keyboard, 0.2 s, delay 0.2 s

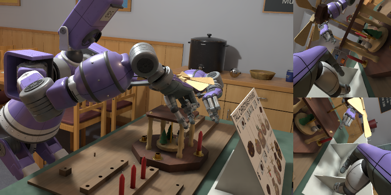R 131 265 793, 45 86 -25, 54 -4 84, 15, tips 15 26 124, 15 67 125, 6 43 74, -10 41 66. L 282 349 1098, 22 75 -63, 55 44 71, 13, tips 15 -27 124, 15 -66 126, 6 -44 74, -10 -40 66. Base. Camera 485, 2 25 97, 100 -6 0

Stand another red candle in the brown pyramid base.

R> a38 f21 s2 k5 q6 l9 L> x1
